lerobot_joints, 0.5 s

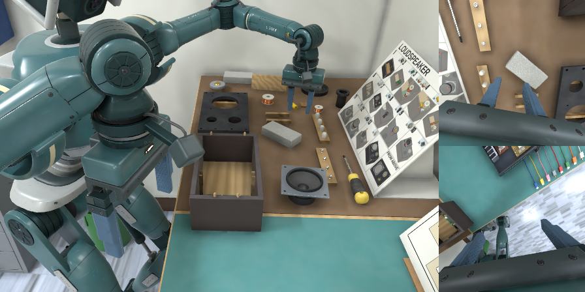R joints 123 63 -89 103 -66 115 -133, 382 -313 309, 0 0 -100, 0 -100 0, 110. L joints 108 69 -108 96 -83 88 -62, 454 397 114, 0 -1 -100, -100 -4 0, 42. Torso joints 320. Base. Camera 606 -600 656, -31 76 -57, 93 38 0
{"right_j1.pos": 122.9, "right_j2.pos": 62.6, "right_j3.pos": -88.6, "right_j4.pos": 103.5, "right_j5.pos": -66.2, "right_j6.pos": 115.4, "right_j7.pos": -133.4, "right_grip.pos": 100, "left_j1.pos": 108.3, "left_j2.pos": 68.9, "left_j3.pos": -108.1, "left_j4.pos": 95.9, "left_j5.pos": -83.4, "left_j6.pos": 88.1, "left_j7.pos": -62.0, "left_grip.pos": 38, "t1.pos": 320.2, "forward.pos": 0.0, "left.pos": 0.0, "turn_left.pos": 0.0}

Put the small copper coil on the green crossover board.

{"right_j1.pos": 122.8, "right_j2.pos": 62.6, "right_j3.pos": -88.6, "right_j4.pos": 103.6, "right_j5.pos": -66.3, "right_j6.pos": 115.3, "right_j7.pos": -133.4, "right_grip.pos": 100, "left_j1.pos": 106.5, "left_j2.pos": 69.6, "left_j3.pos": -110.1, "left_j4.pos": 73.2, "left_j5.pos": -83.4, "left_j6.pos": 86.8, "left_j7.pos": -69.1, "left_grip.pos": 38, "t1.pos": 320.7, "forward.pos": -0.1, "left.pos": 0.0, "turn_left.pos": 0.0}
